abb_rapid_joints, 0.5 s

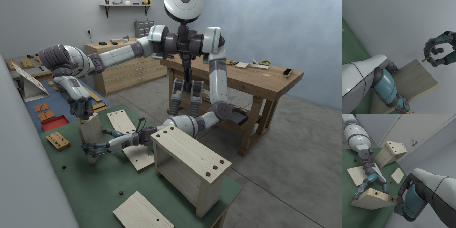R joints 103 41 -53 76 87 -76 -49, 900 -245 253, 25 -9 -96, 30 96 -1, 0, tips 24 45 133, 28 69 135, 9 54 85. L joints 76 15 -60 76 111 -5 26, 858 -235 119, -1 -100 2, -100 1 -1, 106, tips 21 2 154, 29 -126 155, 5 -124 155. Torso joints 422. Base. Camera 1363 277 646, -81 -24 -53, -28 96 0
T_ROB_R: MoveAbsJ [103.0,41.1,-53.5,76.2,87.3,-76.1,-49.2], vmax, fine, tool0;
T_ROB_R: g_MoveTo 0.0;
T_ROB_R: Set_thumb [24.4,45.0,133.1];
T_ROB_R: Set_index [28.0,69.3,135.0];
T_ROB_R: Set_middle [8.5,54.0,85.1];
T_ROB_L: MoveAbsJ [75.5,14.5,-59.6,76.0,110.8,-5.3,25.6], vmax, fine, tool0;
T_ROB_L: g_MoveTo 106.3;
T_ROB_L: Set_thumb [20.9,1.7,153.8];
T_ROB_L: Set_index [29.2,-125.6,154.8];
T_ROB_L: Set_middle [5.3,-124.4,155.0];
Set_torso [421.5];
Set_base [0.0,0.0,0.0];

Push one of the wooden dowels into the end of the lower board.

T_ROB_R: MoveAbsJ [100.7,43.0,-52.4,78.4,89.0,-72.2,-49.9], vmax, fine, tool0;
T_ROB_R: Set_thumb [24.0,46.6,132.0];
T_ROB_R: Set_index [28.2,67.8,134.2];
T_ROB_R: Set_middle [8.5,54.0,85.0];
T_ROB_L: MoveAbsJ [75.3,14.5,-59.4,76.1,110.8,-5.4,25.5], vmax, fine, tool0;
T_ROB_L: g_MoveTo 91.3;
T_ROB_L: Set_thumb [22.7,-42.0,152.0];
T_ROB_L: Set_index [29.3,-101.1,158.9];
T_ROB_L: Set_middle [6.1,-105.9,155.1];
Set_base [0.1,0.1,0.0];
